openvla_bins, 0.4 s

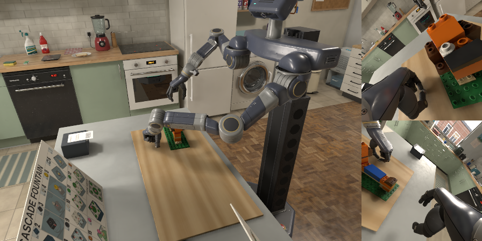R -18 -128 1435, 3 88 48, -97 14 -18, 51, tips 15 14 124, 24 80 126, 6 79 125, -10 40 66, -21 39 59. L -121 124 1224, 3 88 47, 40 43 -81, 0, tips 17 -35 107, 19 -54 108, 6 -43 74, -10 -40 66, -22 -39 60. Base. Camera 699, -3 -88 -47

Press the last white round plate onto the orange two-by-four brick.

128 128 128 128 128 128 134 128 128 128 128 128 128 128 128 128 128 128 128 128 128 128 128 125 126 128 128 128 0 129 126 127 128 130 127 128 128 124 128 128 124 129 128 126 128 128 128
